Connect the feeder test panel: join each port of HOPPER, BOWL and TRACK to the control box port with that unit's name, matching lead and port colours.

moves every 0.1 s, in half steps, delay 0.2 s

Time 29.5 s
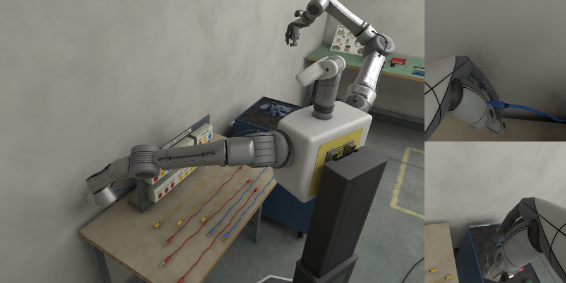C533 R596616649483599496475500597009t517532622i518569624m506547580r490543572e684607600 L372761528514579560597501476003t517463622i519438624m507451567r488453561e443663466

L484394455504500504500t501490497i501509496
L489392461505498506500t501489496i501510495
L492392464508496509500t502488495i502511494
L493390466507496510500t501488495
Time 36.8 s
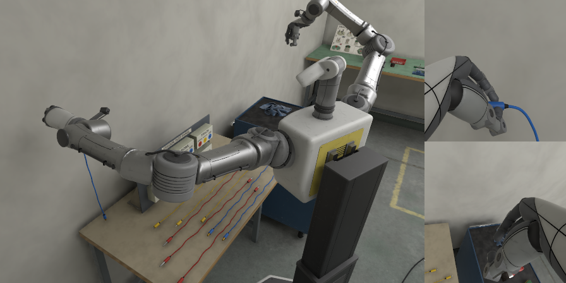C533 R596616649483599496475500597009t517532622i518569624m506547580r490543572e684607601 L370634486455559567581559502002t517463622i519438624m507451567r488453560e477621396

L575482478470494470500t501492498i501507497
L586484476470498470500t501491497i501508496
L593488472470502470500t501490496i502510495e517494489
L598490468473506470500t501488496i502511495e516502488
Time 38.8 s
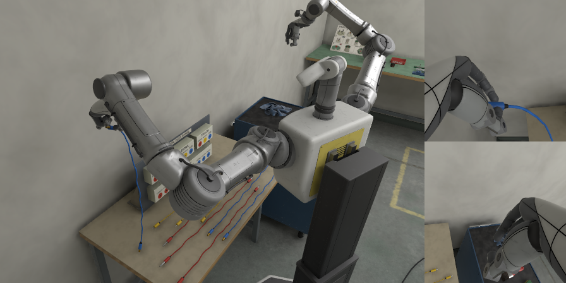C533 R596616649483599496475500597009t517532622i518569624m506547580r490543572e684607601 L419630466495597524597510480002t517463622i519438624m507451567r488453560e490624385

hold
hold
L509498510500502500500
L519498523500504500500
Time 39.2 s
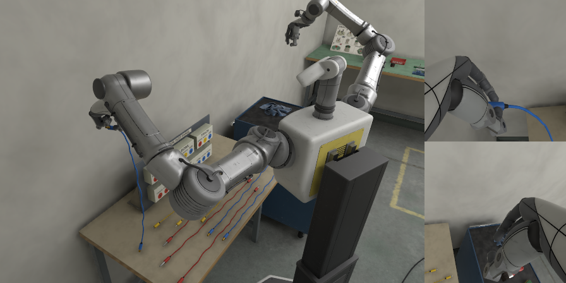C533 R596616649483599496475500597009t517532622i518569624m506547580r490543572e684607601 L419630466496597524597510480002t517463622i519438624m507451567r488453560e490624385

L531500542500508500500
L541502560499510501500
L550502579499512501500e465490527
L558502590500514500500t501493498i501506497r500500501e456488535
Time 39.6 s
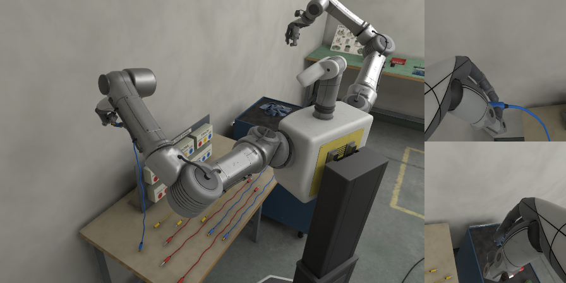C533 R596616649483599496475500597009t517532622i518569624m506547580r490543572e684607601 L423630473496597524596510476002t517463622i519438624m507451567r488453560e489623386

L562500595500514500500t501492498i501507497e451484542
L564500593500510500500t501491497i501509496e448480550
L565500592500508500500t501490496i502510495e444480557
L565500592t501489496i502511495e439478569
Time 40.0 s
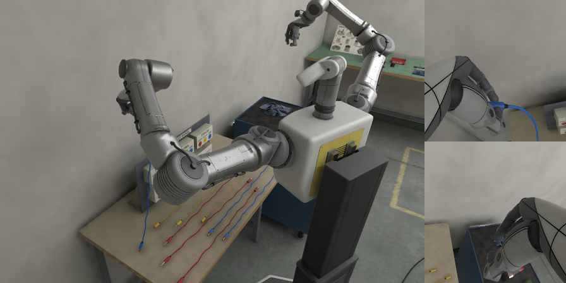C533 R596616649483599496475500597009t517532622i518569624m506547580r490543572e684607601 L437631495498597523594510466002t517463622i519438624m507451567r488453561e478619396

L565500592503504500500t501487496i502512494e437480579
L565500592503504500500t501487495
L565500592500506500500t501487495
L565500592500506500500t501488495
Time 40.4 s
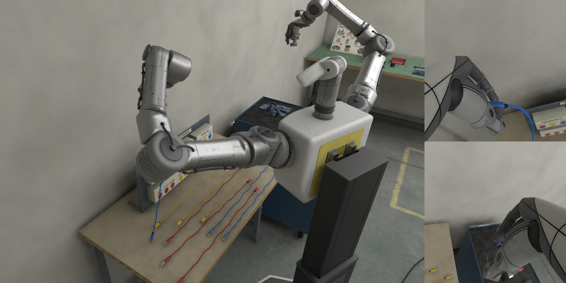C533 R596616649483599496475500597009t517532622i518569624m506547580r490543572e684607601 L449632513498597524592511464001t518462622i519439624m507451567r488453561e468616407

L565500592
L565500592503504500500
L564500591501506501500e469478626
L564500591e479476631
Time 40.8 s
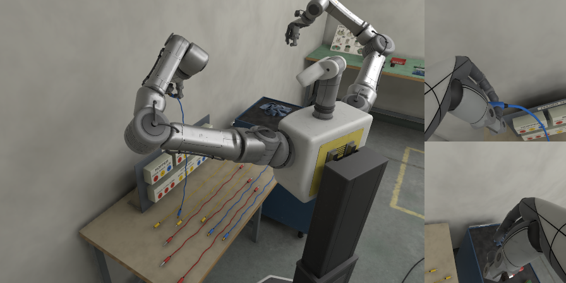C533 R596616649483599496475500597009t517532622i518569624m506547580r490543572e684607601 L462632533499597524591511461001t518462622i519439624m507451567r488453561e456611430

L567500591500504500500e488478633
L567500591501504499500e498482629
L564500591503504500500
L563500589501504501500
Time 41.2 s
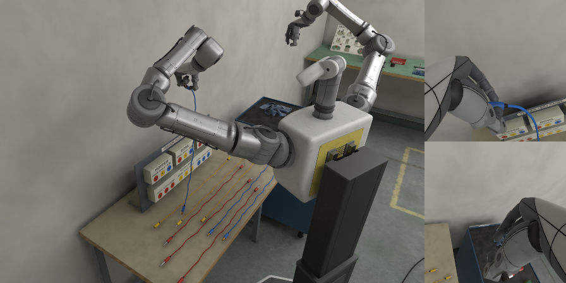C533 R596616649483599496475500597009t517532622i518569624m506547580r490543572e684607601 L476632553499597524590511458001t518462622i519439624m507451567r488453561e451606457

L563500589501506501500
L564500591
L563500589503504500500
L563500589503504500500
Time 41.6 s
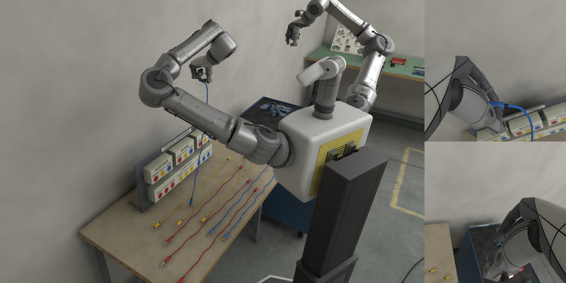C533 R596616650483599496475500597009t517532622i518569624m506547580r490543572e684607601 L489633574499597524588512455001t518462622i519439624m507451567r488453561e454603483

L563500589503504500500
L561500588504504502500
L563500589504506502500
L560500589
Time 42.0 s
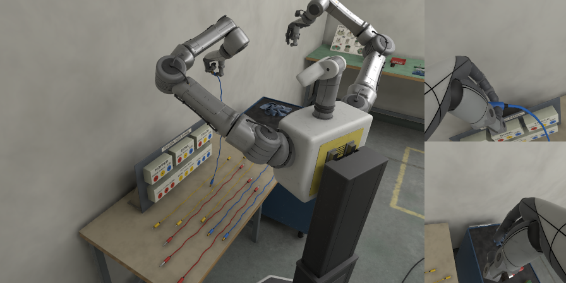C533 R596616650483599496475500597009t517532622i518569624m506547580r490543572e684607601 L505633596500597524587512452001t518462622i519439624m507451567r488453561e466601511

L557498586503504500500
L554494580503504500500
L546488569
L540484558503502500500
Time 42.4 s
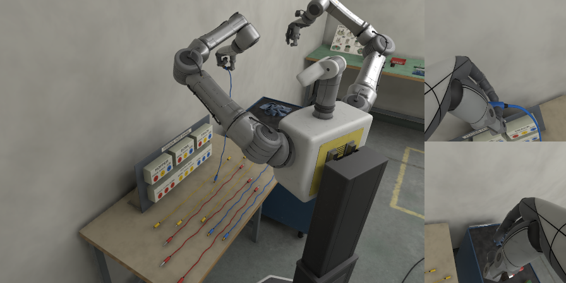C533 R596616650483599496475500597009t517532622i518569624m506547580r490543572e684607600 L517633614500597524586513450001t518462622i519439624m507451567r488453561e477601524

L532478547503502500500
L524474538
L513478523t501488495
L505486509t501488495
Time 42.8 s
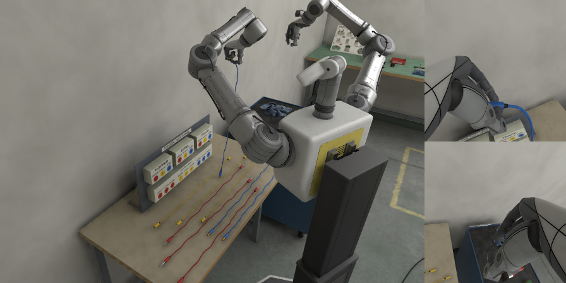C533 R597616650483599496475500597009t517532622i518569624m506547580r490543572e684607601 L525630627500597525585513449001t518462622i519439624m507451567r488453561e490599534

L492498488t501489496i502510495r500500499
L479510468t500493498i501506497
L467520452501500499500t501495498i501505498
L460524442501500499500
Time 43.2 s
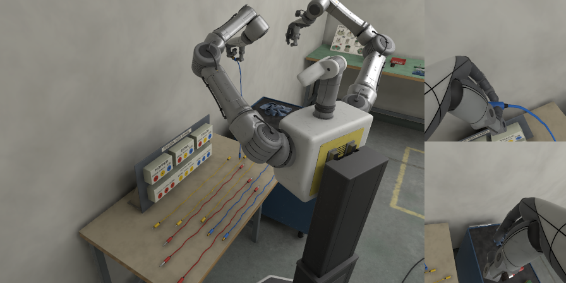C533 R597616650483598496475500597009t517532622i518569624m506547580r490543572e684607601 L526629628500597525585514449001t518462622i519438624m507451567r488453560e493599536

L459532437501500499500t500493498i501507497
L462538437501500499500t501492497i502508496
L462548437t501490497i502509496
L459556434501500499500t501489496i502510495
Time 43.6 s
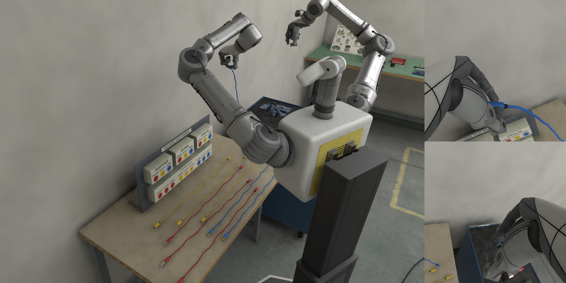C533 R596616649483598496474500597009t517532622i518569624m506547580r490543572e684607601 L518635616500596527585514449002t517463622i519438624m507451567r488453560e481601528

L456566432t501488495i501511494
L455574430500498497500t501488495i501512494
L455578430t501488495i502512494
L455578433t501488496
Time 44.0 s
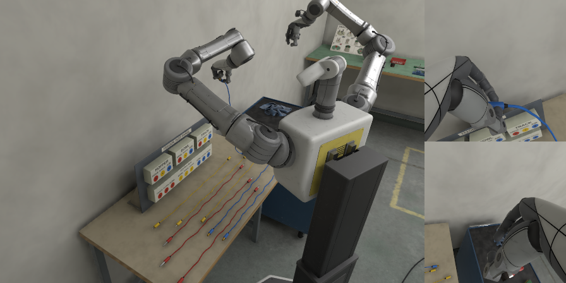C533 R597616650483598496474500597009t517532622i518569624m506547580r490543572e684607601 L509648603501596529585515449001t518462622i519438623m507451567r488453560e468607518

L460570439500500500500t501488496
L468558448501500499500t501488496
L478540461t501487495
L486526475t501489496i502509496
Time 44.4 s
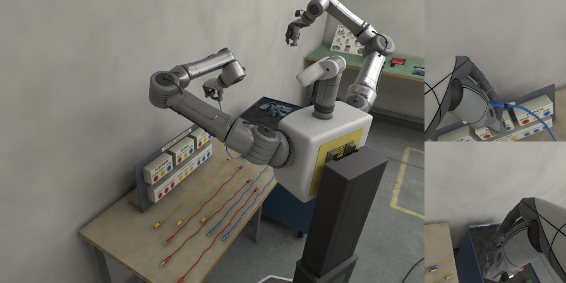C533 R596616650483598496474500597009t517532622i518569624m506547580r490543572e684607600 L500665590502595530585514450001t518462622i519439623m507451567r488453560e457615506

L494512487t501491496i502508496
L497502494t501495498i501505498
hold
hold
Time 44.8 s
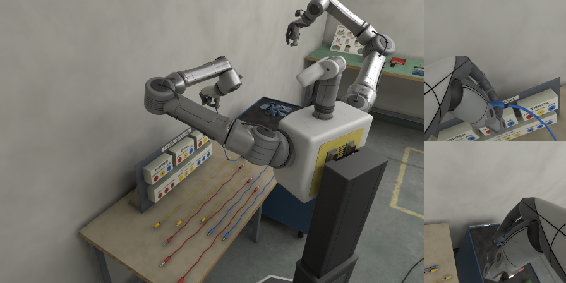C533 R596616650483599496475500597009t517532622i518569624m506547580r490543572e684607601 L498670586502595530586514450002t518463622i520438624m507451567r488453560e453618501

L500498497500498500500t501494498
hold
hold
hold
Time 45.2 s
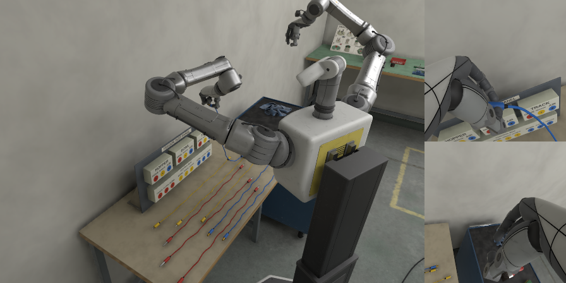C533 R596616650483599496475500597009t517532622i518569624m506547580r490543572e684607601 L497670586502595530586514451002t517463622i519438624m507451567r488453560e454618501

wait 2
R499500496
R499504496
R499506496e496510504 Le499508499
R500510494e493516504 Le500512497
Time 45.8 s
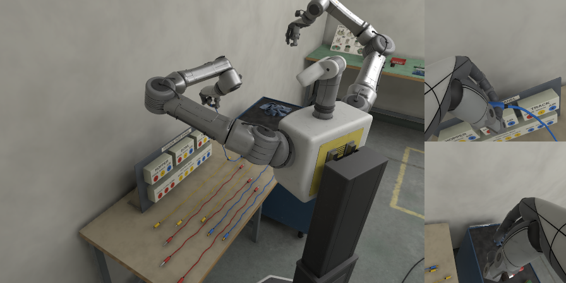C533 R596616650483598496475500597009t517532622i518569624m506547580r490543572e684607601 L498670586502595530586514451002t517463622i519438624m507451567r488453560e454618501

R500514494e493518504 L499496496
R500516497e494520505 Le500512497
R500520497e494522505 Le501514499
R499524496e494526503 Le503518497
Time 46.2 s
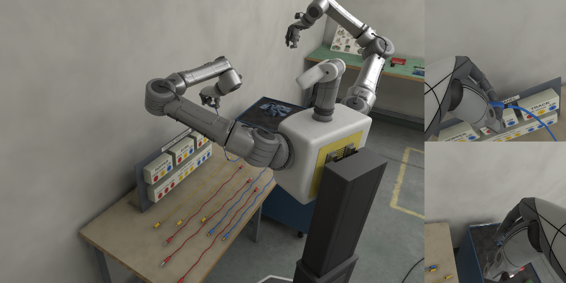C533 R596619649483599496475500597009t517532622i518569624m506547580r490543572e684610600 L497670586502595530586514451002t517463622i519438624m507451567r488453560e454619500

R499526496e494530503 Le503518497
R499528496e493534504 Le504520496
R499532496e494536505 Le504520496
R499534496e496538504 Le504524496
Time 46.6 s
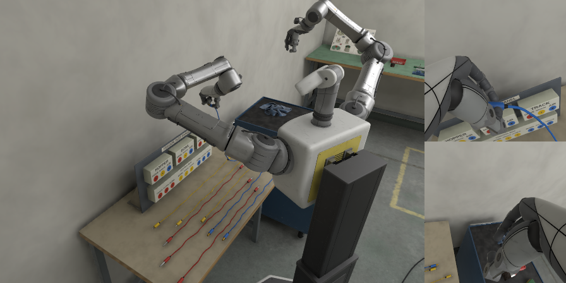C533 R596625650483599496475500597009t517532622i518569624m506547580r490543572e684615601 L497670586502595530586514451002t517463622i519438624m507451567r488453560e454622500

R500536497e496540504 Le504524496
R502538496e496542504 Le506526497
R500542494e496542504 Le506526497
R499542496e497542503 Le506526497
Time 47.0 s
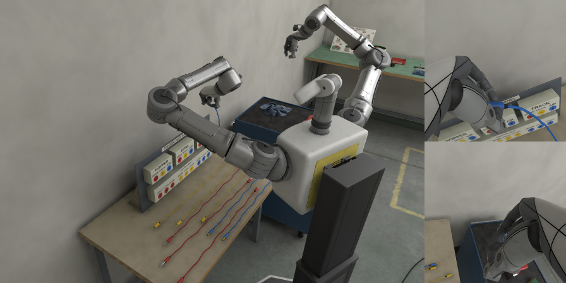C533 R596632650483598496474500597009t517532622i518569624m506547580r490543572e684623601 L497669586502595530586514451002t517463622i519438624m507451567r488453560e455626498

R500542497e496542504 Le506526497
R500542497e497544503 Le506526497
R499544496e497544503 Le507528499
R499544496e496544504 Le507528499
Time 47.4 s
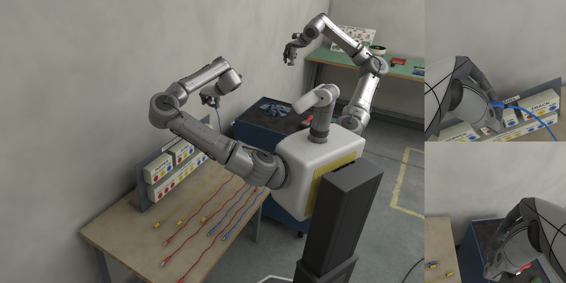C533 R596642650483598496475500597009t517532622i518569624m506547580r490543572e684632601 L497669586502595530586514451002t517463622i519438624m507451567r488453560e457632497

R499542496e496544504 Le507528499
R499540496e496544504 Le508528500
R500540494e496544504 Le508528500
R500540497e496542504 Le508528500
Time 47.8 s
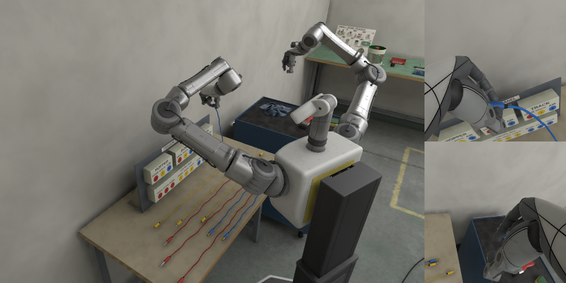C533 R596652650483598496475500597009t517532622i518569624m506547580r490543572e685641601 L497669586502595530586514451002t517463622i519438624m507451567r488453560e458637497

R500540497e496542504 Le507528502
R499538496e496540504 Le507526502
R499536496e496538504 Le508526503
R500536497e494538503 Le508526503
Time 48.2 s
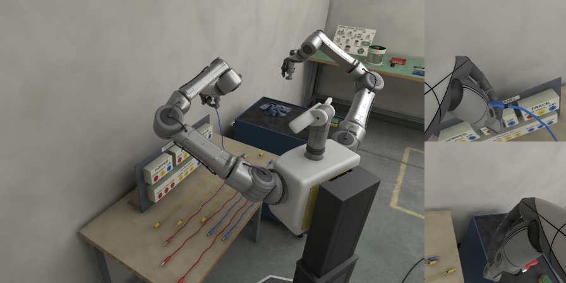C533 R596661650483598496475500597009t517532622i518569624m506547580r490543572e685651601 L497669586502595530586514451002t517463622i519438624m507451567r488453560e460642496

R500534497e494538503 Le510526502
R500530497e493538504 Le510528502
R500528494e490538504 Le510528502
R499524496e493534504 Le508524503
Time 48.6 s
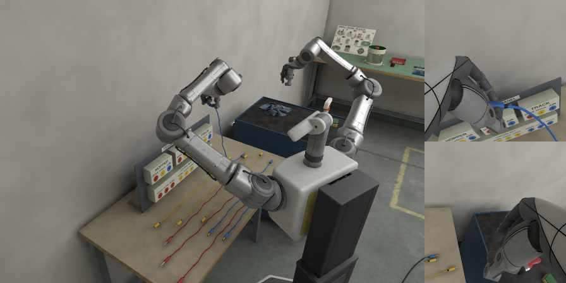C533 R596669650483599496475500597009t517532622i518569624m506547580r490543572e685659601 L497669586502595530586514451002t517463622i519438624m507451567r488453560e462647496

R499522496e493526504 Le506520503
R499518496e496522504 L500500497e506514503
R499516496e496518504 Le504514502
R500512497e494512503
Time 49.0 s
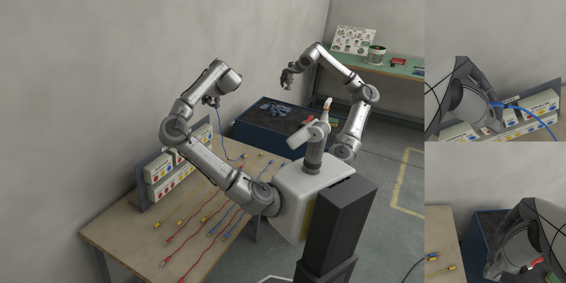C533 R596675650483599496475500597009t517532622i518569624m506547580r490543572e684666601 L497669586502595530586513451002t517463622i519438624m507451567r488453560e464652496

R500508497e497510503 L499500496
R499504496e496508504
R499502496
hold
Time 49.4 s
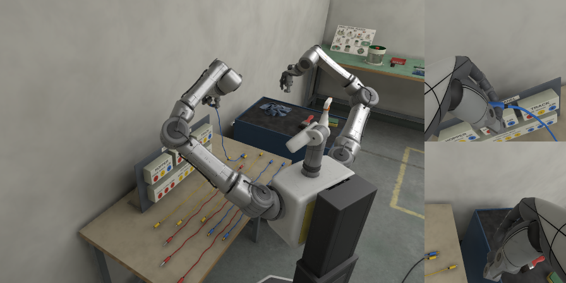C533 R596678650483599496475500597009t517532622i518569624m506547580r490543572e684669601 L498669586502595530586514451002t517463622i519438624m507451567r488453560e465654496

hold
L495508488
L487518480500498497500
L476534465499496496500
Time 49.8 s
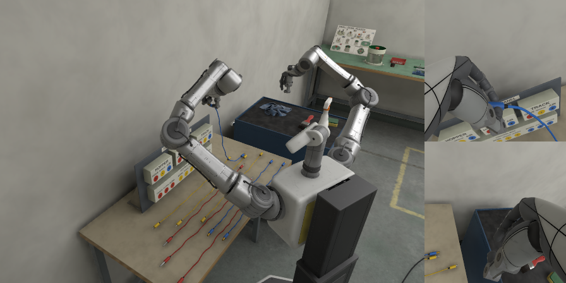C533 R596679650483598496475500597009t517532622i518569624m506547580r490543572e684669601 L497670585502595530586514451002t517463622i519438624m507451567r488453560e464654496

L467550452499496496500
L456562440499494493500t502493498r500500501
L452570433499492493500t502492497i501506497
L451574428498490491500t501491497i501508497
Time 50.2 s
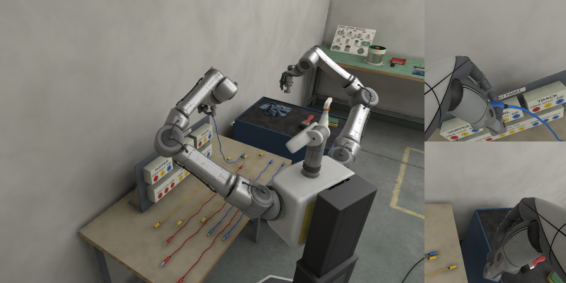C533 R596679650483598496474500597009t517532622i518569624m506547580r490543572e684669601 L492678578503595530588511453002t517463622i519438624m507451567r488453560e460658490

L451576428498492491500t502489496i502509496
L451576431498492491500t502488496i502510495
L451576431498492491500t502487495i502512494
L452574430498492491500
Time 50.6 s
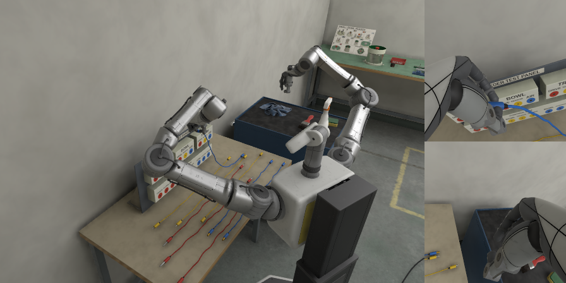C533 R596678649483598496474500597009t517532622i518569624m506547580r490543572e684669601 L482695564507595529591506459002t518462622i519438624m507451567r488453561e452667473

L452574430497492494500
L452574430497492494500
L452574433499492493500
L452576433499490493500
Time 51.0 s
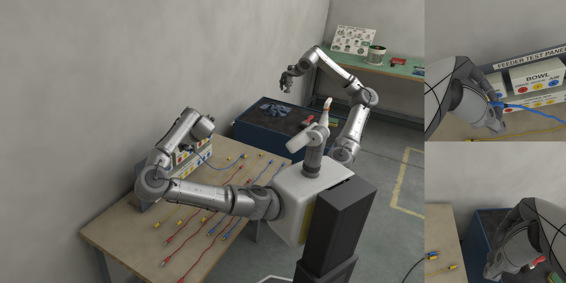C533 R596678649483598496474500597009t517532622i518569624m506547580r490543572e684669601 L471711549511595529593500464001t518462622i519438624m507451567r488453561e449675452

L453578434499490496500
L456580434500492497500
L458582436500492497500
L458580436500492497500
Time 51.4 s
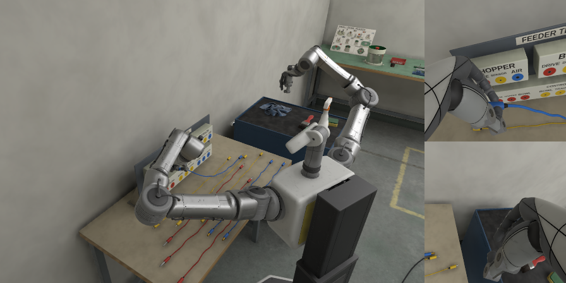C533 R596678649483598496474500597009t517532622i518569624m506547580r490543572e684669601 L461728535513595529596496471001t518462622i519438624m507451567r488453561e453679431

L456580437500492497500
L458580436499492499500
L458580436499492499500
L456582437501490499500e520500471
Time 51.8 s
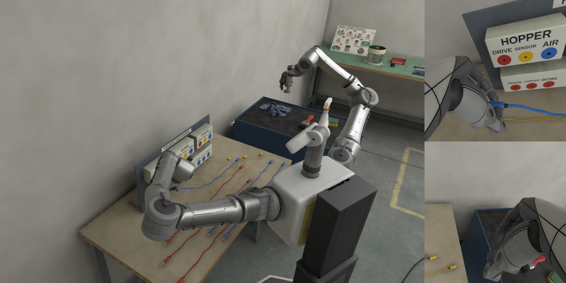C533 R596678649483598496475500597009t517532622i518569624m506547580r490543572e684669601 L451746522514594530597494476001t518462622i519438624m507451567r488453561e461679417

L456580437501490499500
L456580437500492497500
L458580436499492499500
L460576439500492500500
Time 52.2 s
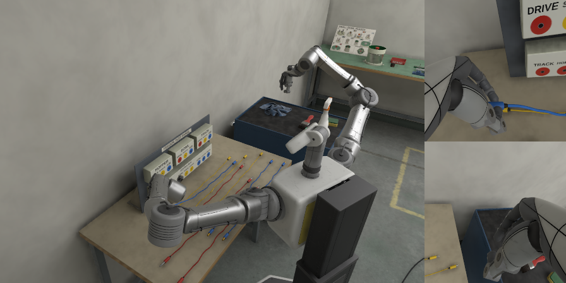C533 R596678649483599496475500597009t517532622i518569624m506547580r490543572e684669601 L442764509513594531598492482001t518462622i519438624m507451567r488453561e466678410

L463568445500494500500
L468560450500496500500
L472550458500496500500
L478542464
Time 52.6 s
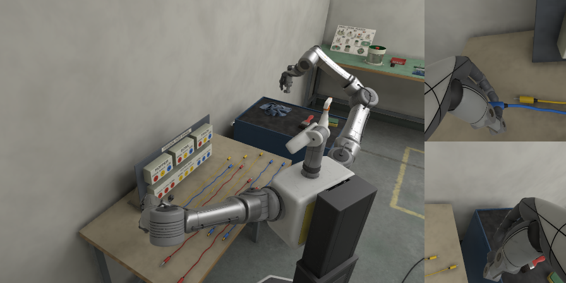C533 R596678649483599496475500597009t517532622i518569624m506547580r490543572e684669601 L433780496513594532599491486001t518462622i519438624m507451567r488453561e467678409

L481536471
L487530477
L491524484
L496516490t502489496i502509496r500500499
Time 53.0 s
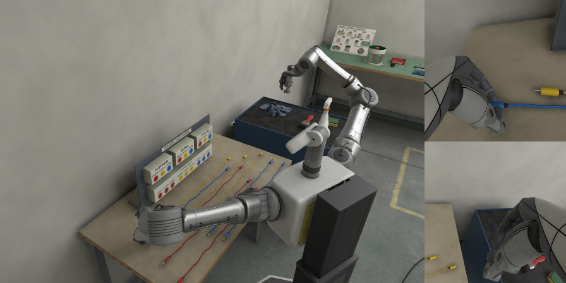C533 R596678649483599496475500597009t517532622i518569624m506547580r490543572e684669601 L428790489513594532599490488001t518462622i519438624m507451567r488453561e465679410

L500508494t501493498i501506498
L500502497t501495498i501504498
Lt501493498i501506498
Lt501492497i501508496
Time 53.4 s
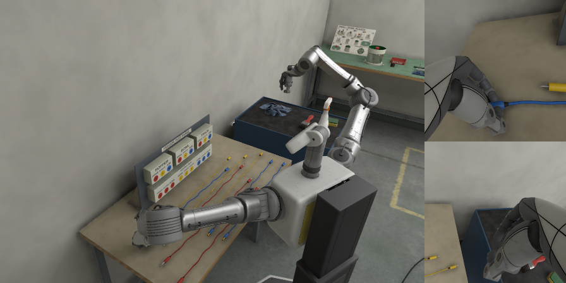C533 R596678649483599496475500597009t517532622i518569624m506547580r490543572e684669601 L427793488513594532599491488001t518462622i519438624m507451567r488453560e464680411

Lt501493498i501506497
Lt501494499i501505498
Lt500498500i500502500
Lt500501500i500499500
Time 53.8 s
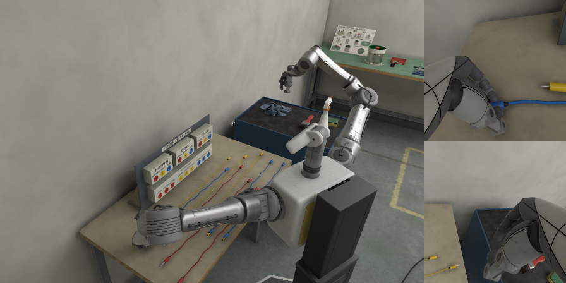C533 R596678649483599496475500597009t517532622i518569624m506547580r490543572e684669601 L427793488513594532599491488002t518462622i519438624m507451567r488453560e464681412

hold
Lt500501500i500499500
Lt500501500i500499500
Lt500503500i500497500
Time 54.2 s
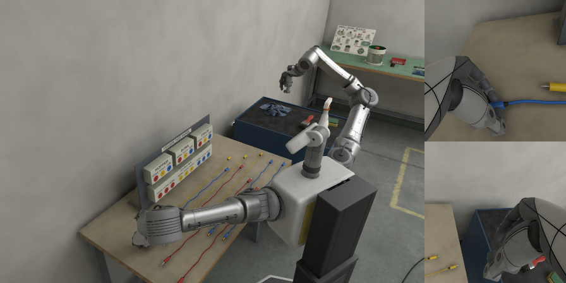C533 R596678649483599496475500597009t517532622i518569624m506547580r490543572e684669601 L427793488513594532599491488004t517464622i519437624m507451567r488453560e464681412

Lt499507500i499491500m500501504r500501503
Lt499506500i499493499m500502507r501503507
Lt500503500m500502508r501503508
Li499498500m500500507r501502507
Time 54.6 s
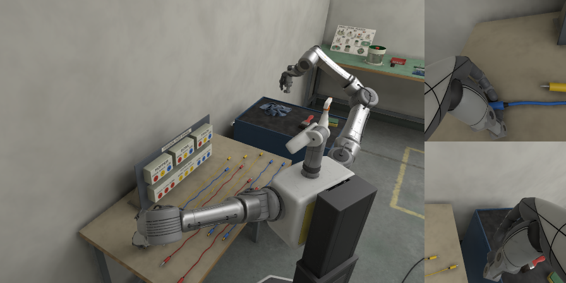C533 R596678649483599496475500597009t517532622i518569624m506547580r490543572e684669601 L427793488513594532599491488011t517469622i519431624m507452570r488454561e464681412

Lt500499500i499500500m500500505r500500505
L503496500m500499504r500500503
L501484499
L501472499i500501500
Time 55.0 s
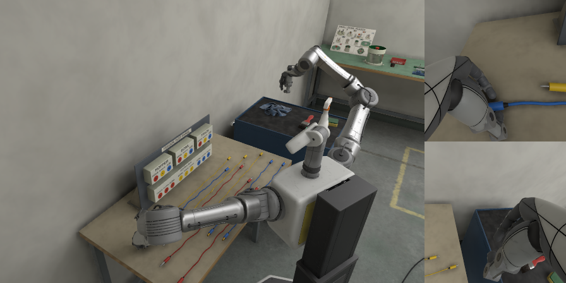C533 R596678649483599496475500597009t517532622i518569624m506547580r490543572e684669601 L427793488513594532599491488013t516470622i518429623m507453578r489456570e464681412

L503454497
L501442499
L501442499
L503454500e522488480
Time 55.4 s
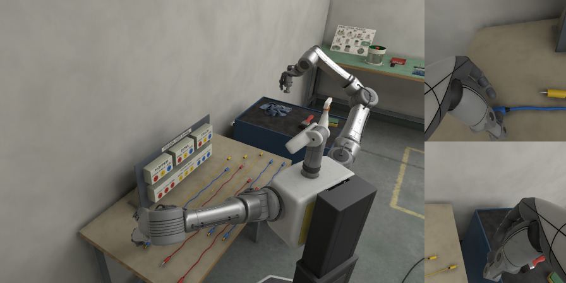C533 R596678649483599496475500597009t517532622i518569624m506547580r490543572e684669601 L427786488512594532599491488013t516470622i518429623m507453580r489457571e466678409

L503474500
hold
L501498499
hold
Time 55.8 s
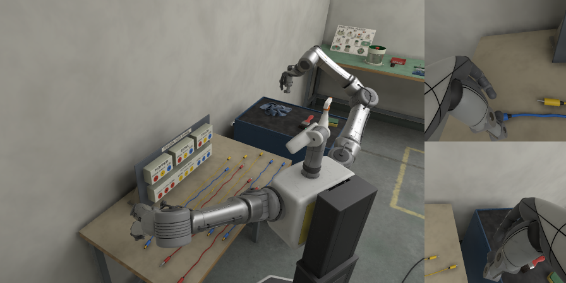C533 R596678649483599496475500597009t517532622i518569624m506547580r490543572e684669601 L427778488512594532599491488013t516470622i518429623m507453580r489457571e471675405

B500499500
B498490505
B495476513
B493462520
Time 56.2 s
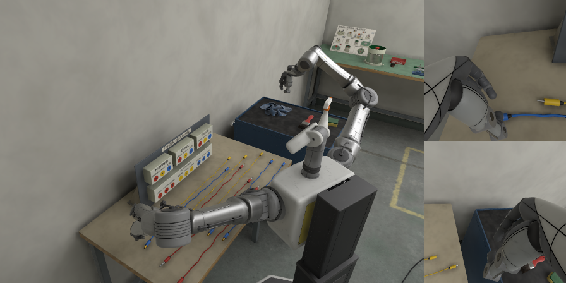C533 R596678649483599496474500597009t517532622i518569624m506547580r490543572e684669601 L427778488513594532599491488013t516470622i518429623m507453580r489457571e472675405

B492456523
B493459521
B495471515
B498487507
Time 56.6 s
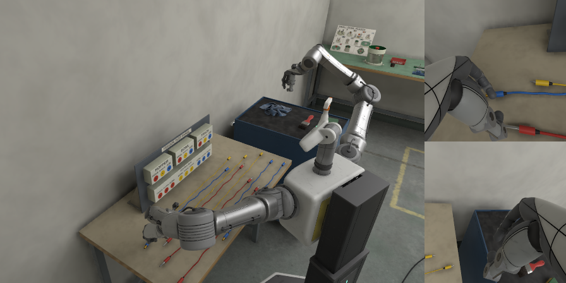C533 R602679655483598495469500595009t517532622i518569624m506547580r490543572e691670610 L443777484510594533599491494013t516470622i518429623m507453580r489457571e489675404

hold
hold
hold
hold
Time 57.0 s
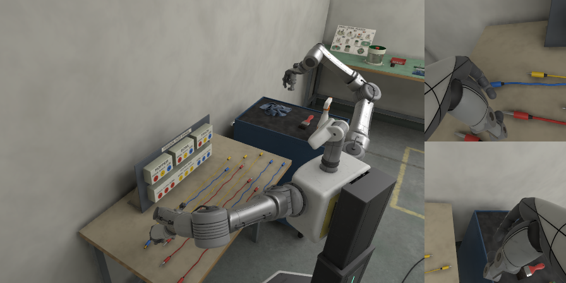C533 R602679657484599494467500594009t517532622i518569624m506547580r490543572e693669616 L447778483510594533599491496013t516470622i518429623m507453580r489457571e498675404

hold
hold
hold
hold
